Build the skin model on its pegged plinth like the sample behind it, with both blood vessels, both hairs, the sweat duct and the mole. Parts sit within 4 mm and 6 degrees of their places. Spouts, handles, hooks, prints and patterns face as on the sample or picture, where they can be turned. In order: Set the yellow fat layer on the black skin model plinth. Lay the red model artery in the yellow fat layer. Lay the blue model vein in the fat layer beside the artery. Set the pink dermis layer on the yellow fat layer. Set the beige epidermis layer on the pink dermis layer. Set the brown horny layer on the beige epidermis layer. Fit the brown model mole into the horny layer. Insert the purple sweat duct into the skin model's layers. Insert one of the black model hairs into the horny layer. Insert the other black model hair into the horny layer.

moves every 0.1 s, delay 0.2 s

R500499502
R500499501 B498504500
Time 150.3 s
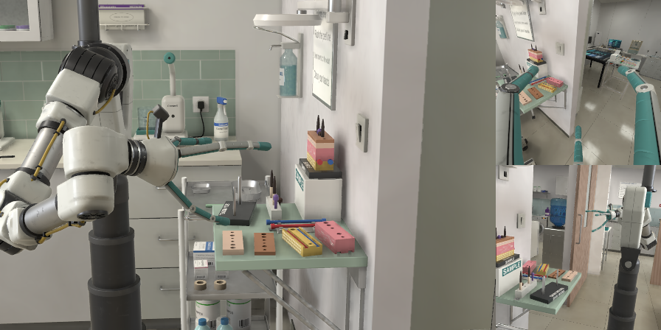C513 R498572546573525564552540425175t500404700i583548700m417548700e389600554

B492515500
B484529500
B478542501
R497494511 B474550501
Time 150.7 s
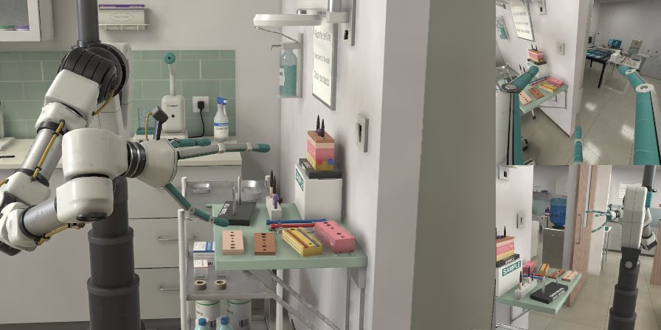C513 R496573548573524564552541425175t500404700i583548700m417548700e388600556

B473552501
B474548500
B479538500
B486525500
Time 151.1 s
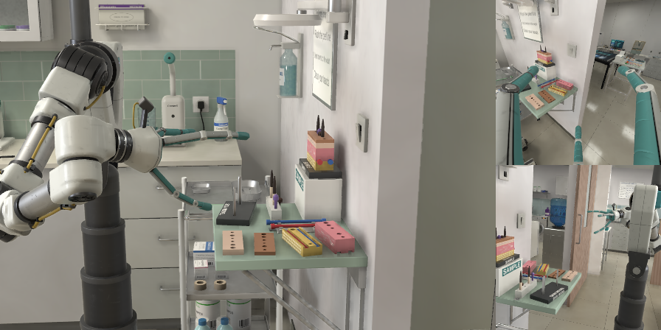C513 R486572572573525564552540425175t500404700i583548700m417548700e379601576

B494510500
hold
hold
hold
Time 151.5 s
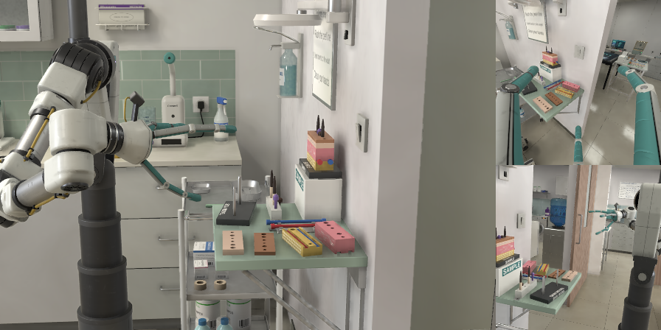C513 R481571582573525564552540424175t500404700i583548700m417548700e373600587

hold
hold
hold
hold
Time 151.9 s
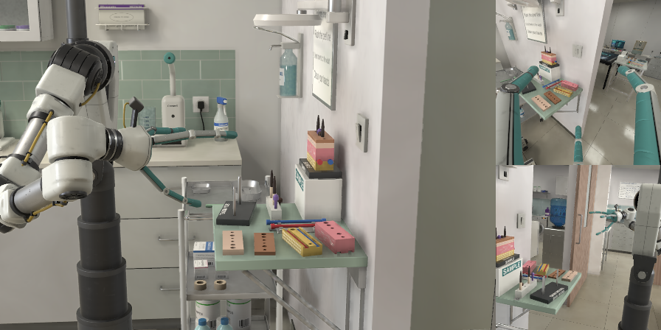C513 R482573577573524564552541425175t500404700i583548700m417548700e373600586

hold
hold
hold
R500499501t500503499i502501499m498501499 B500500500
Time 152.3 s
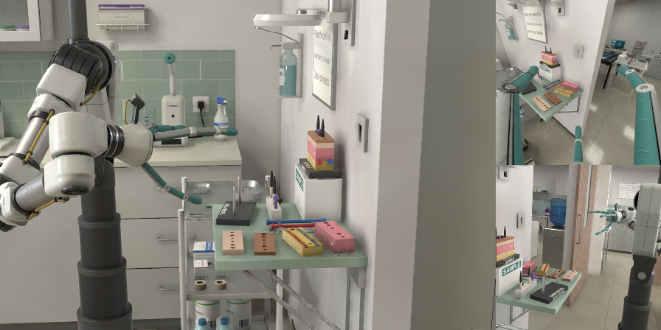C513 R482572580573525564552540425175t500404700i583548700m417548700e373600587

Rt500519505
Rt500520505
Rt500520504
Rt500520503
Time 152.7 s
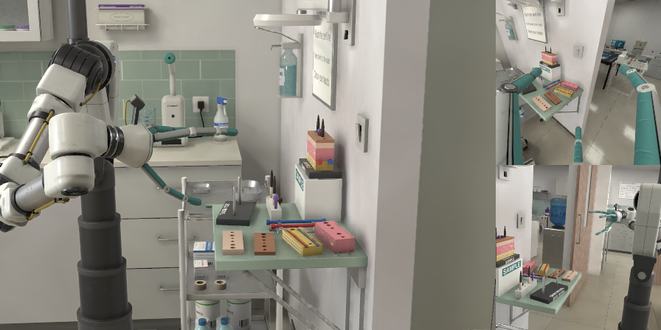C513 R482572579573525564552540425174t500416702i585549699m415549699e373600587

Rt500520502
Rt500520501
Rt500520500
Rt500520499
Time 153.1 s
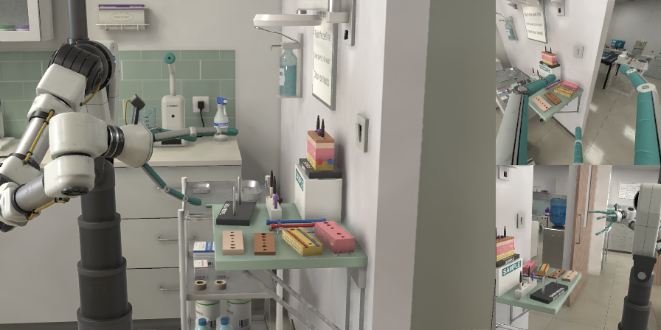C513 R482572580573525564552540425157t500442706i585549699m415549699e373600587

Rt500520498
Rt500519497
Rt500519496
Rt500519495
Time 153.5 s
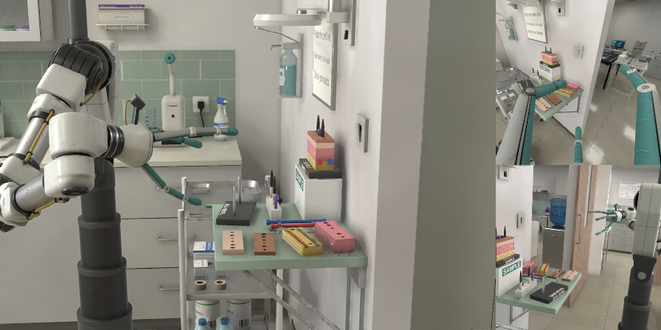C513 R482572580573525564552540425141t500465705i585549699m415549699e373600587

Rt500519494
Rt500518494
Rt500518493
R499498503t500517492
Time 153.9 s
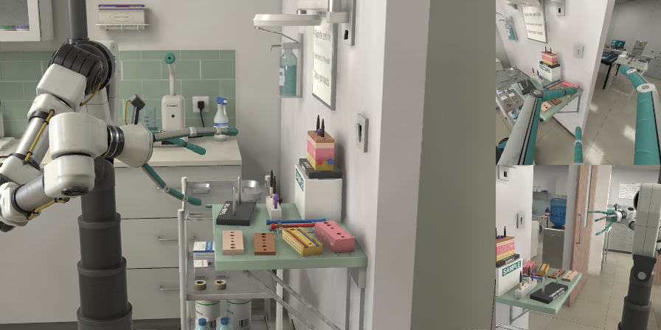C513 R482572580573525564552540425122t500494698i585549699m415549699e373600587

R499497503t500517491
Rt500516490
Rt500516490
Rt500515489
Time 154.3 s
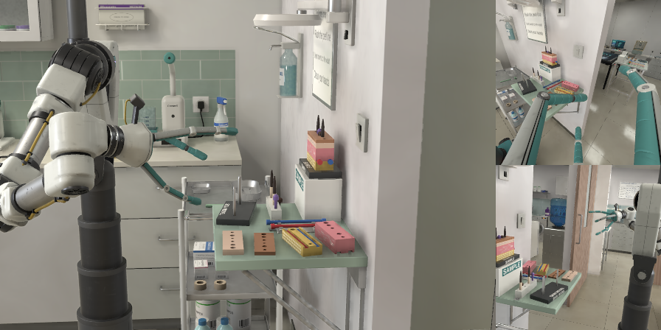C513 R482572580573525564552540425129t500517687i585549699m415549699e373600587

Rt500514488
Rt500514488
R502500505t500513487
R506501510t500512487
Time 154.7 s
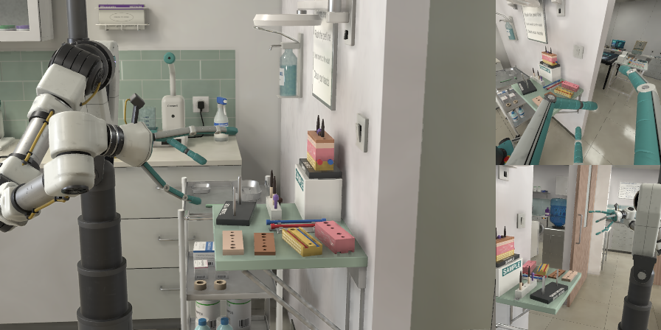C513 R481572580573525564552540425141t500535675i585549699m415549699e373600587

R513506519t500509488
R520512529
R527520538
R532526545t500501499
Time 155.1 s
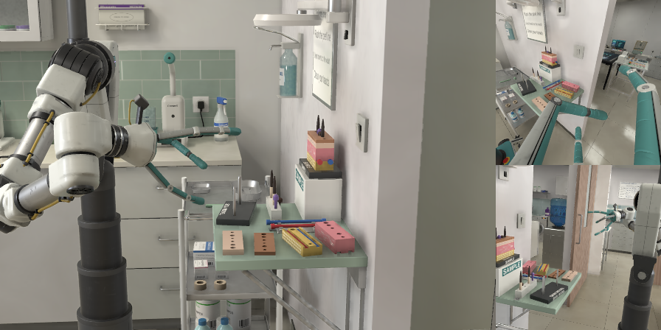C513 R484573583573525564552540425153t500552656i585549699m415549699e373601588

R536531549500501502500
R537533551501502505500
R538533551503504510500
R538532551505506517500
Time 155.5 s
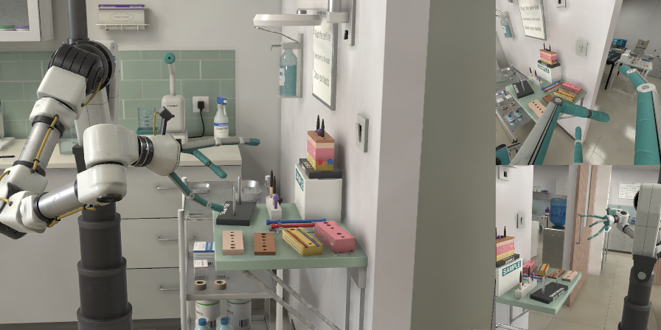C513 R494582597573525564551541425154t500553654i585549699m415549699e375607593

R538532551507510523500
R538531551508513528500
R537531550509516531500
R537529548509519532500
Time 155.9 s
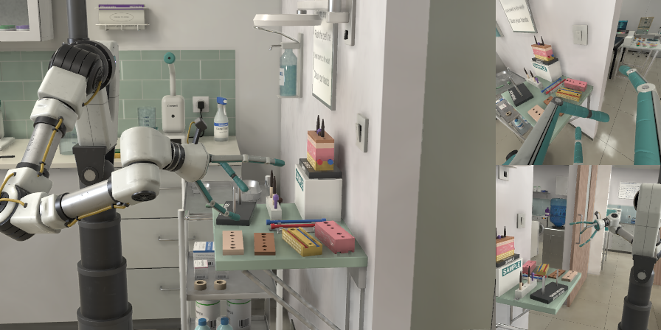C513 R506593613571536560537553424154t500553654i585549699m415549699e378608594

R536528547509521532500e541477469
R535527546509523531500e551480474
R535526545508525530500e561486483
R535526544508527529500e570493494
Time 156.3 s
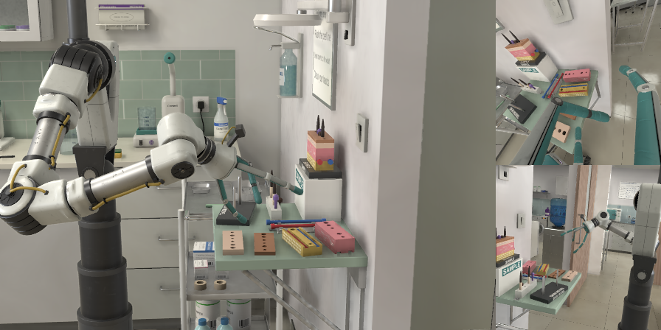C513 R517604628566555550500567426154t500553654i585549699m415549699e386601584

R535527544506529528500e577503508
R536528546506530527500e581511524
R538528548504531525500e583517538
R540529550503531523500
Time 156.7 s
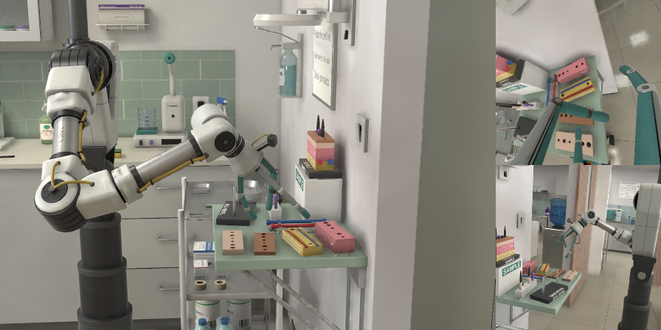C513 R528615641558572537458566437154t500553654i585549699m415549699e408598582

R540529551502529519500
R539528551501525516500
R533524545500520512500
R526519536500514508500
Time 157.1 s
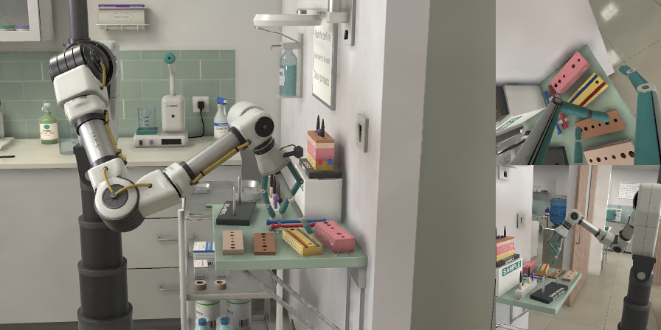C513 R540626656548585522426553459154t500553654i585549699m415549699e434604596

R516512524
R508506513500504501500
hold
hold
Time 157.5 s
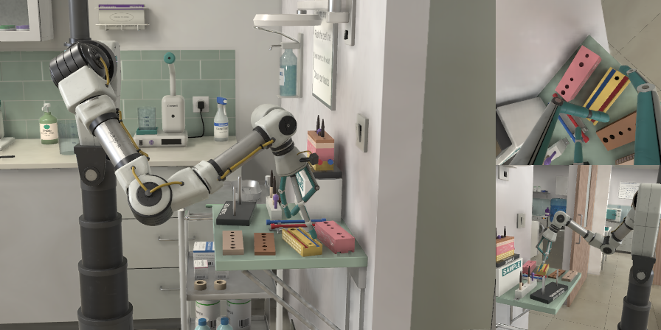C513 R548632667543589515416545471154t500553654i585549699m415549699e448606611

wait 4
R498499500
hold
hold
R499498501
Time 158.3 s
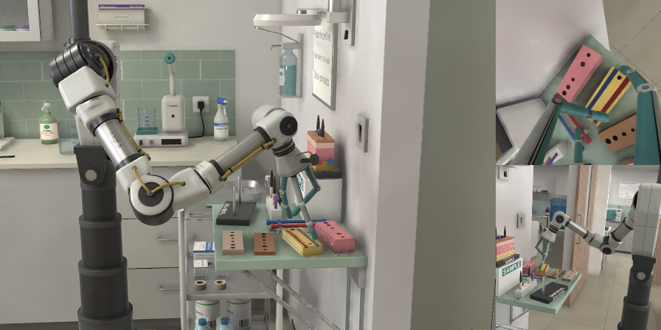C513 R548633667543589515416546472154t500553654i585549699m415549699e449606612

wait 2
R498497498
R497498494
R496505492499499500500e493503496
R496514492
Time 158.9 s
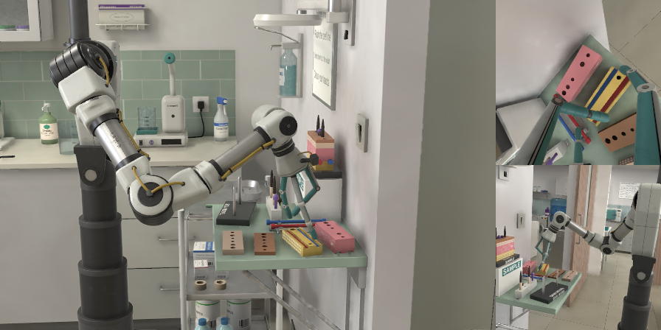C513 R548633667543589515416546472154t500553654i585549699m415549699e449606612

R496519495
R498519498
R498515500
R499512501
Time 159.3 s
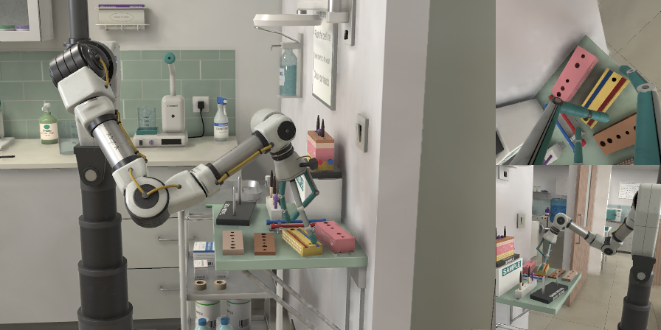C513 R547636664543589515416545471154t500553654i585549699m415549699e446607610

hold
R499503501
hold
hold
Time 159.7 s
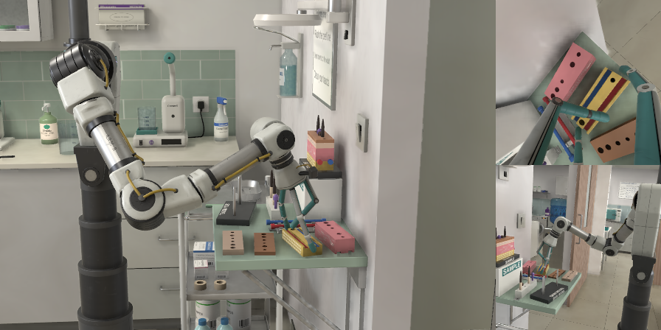C513 R547641664543589515416545471154t500553654i585549699m415549699e444608610

hold
Ri497498500m503498500
hold
Ri496498500m504498500
Ri495497500m505497500
Ri495497500m505497500
Ri494497500m506497500
Ri492496501m508496501
Ri490495502m511495502
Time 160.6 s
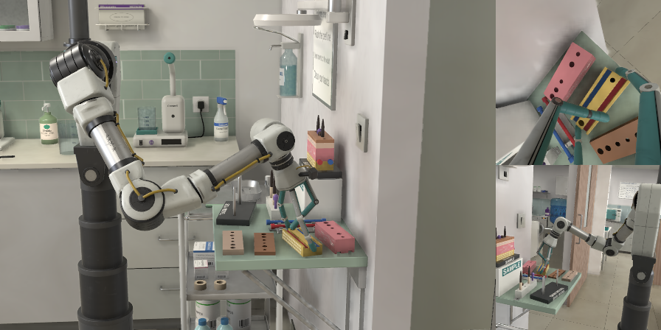C513 R547641664543589515416545470143t500553654i578545699m422545699e444608610

Ri486495503m514495503
Ri482495503m518495503
Ri480496504m520495504
Ri479498504m521497504
hold
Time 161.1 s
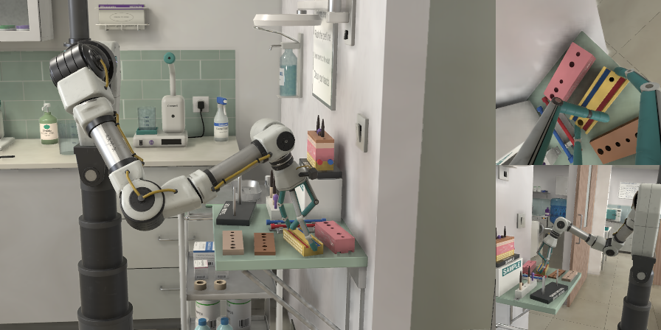C513 R547641664543589515416545471139t500553654i577542698m424542698e444608610

hold
R497492503
R495484507
R488475516
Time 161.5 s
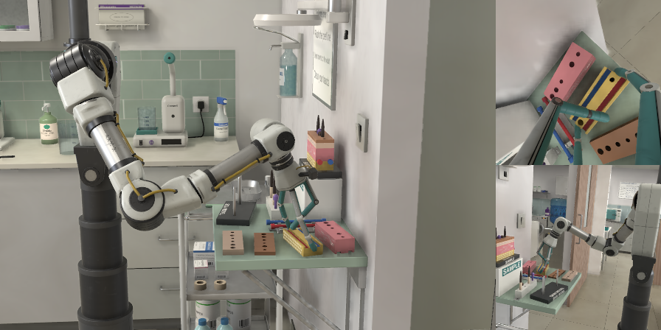C513 R547641664543589515416545471140t500553654i577543699m424542699e444608610

R480470526e510493500
R472467537500501501500e514489498
R466465545500502501500e520481494
R463465551500505501500e528474495
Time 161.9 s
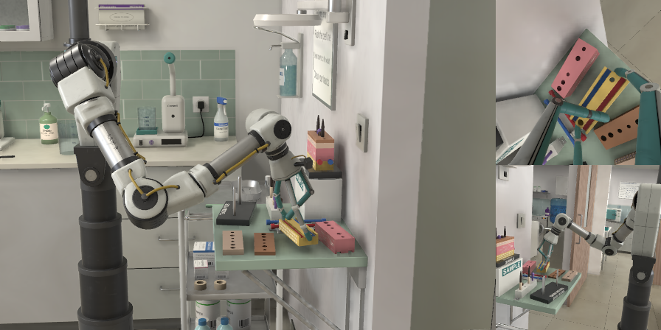C513 R543634669543589515416546471140t500553654i577543699m424542699e446608611

R462467554500508501500e535469499
R462470556500512501500e542467507
R462473558500515502500e547465516
R462475559500516501500e550464527
